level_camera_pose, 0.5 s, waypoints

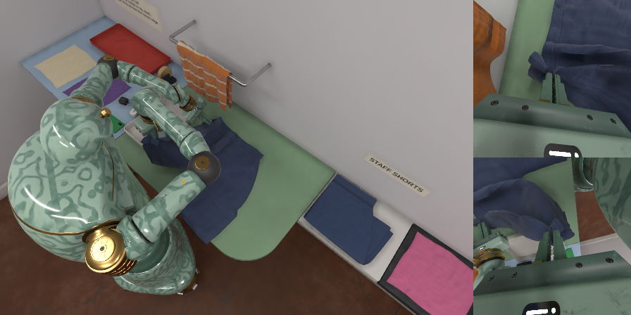R -309 867 615, -14 99 10, -71 -3 -71, 7. L -134 1027 799, 58 82 -4, -59 38 -71, 3. Base. Camera 1129, 0 86 51, 100 1 0
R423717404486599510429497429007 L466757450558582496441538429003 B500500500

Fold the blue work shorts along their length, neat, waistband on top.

R423717404486598510429497429005 L467756449558582497441539429005 B534428499
